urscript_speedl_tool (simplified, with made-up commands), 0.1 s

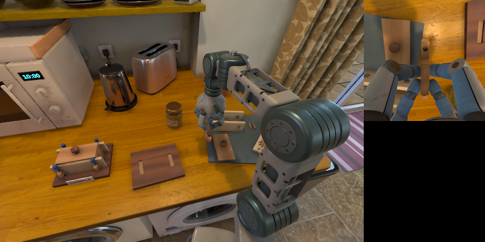R 107 472 455, 0 100 0, -78 0 62, 19, tips 0 -17 156, 21 0 156, 0 20 157, -18 0 156. Base. Head 21 45. Camera 624, 0 71 71, 100 0 0

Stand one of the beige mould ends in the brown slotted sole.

speedl(in_tool([0.211, 0.121, 0.032, 0.01, 0.03, -0.13]), a=5)
rq_move(249)
set_thumb([0.000, 0.000, 0.000])
set_index([0.005, 0.010, 0.005])
set_middle([0.000, 0.000, 0.000])
set_ring([0.001, 0.010, 0.009])
set_base([0.000, 0.000, 0.00])
set_head([0.00, 0.00])
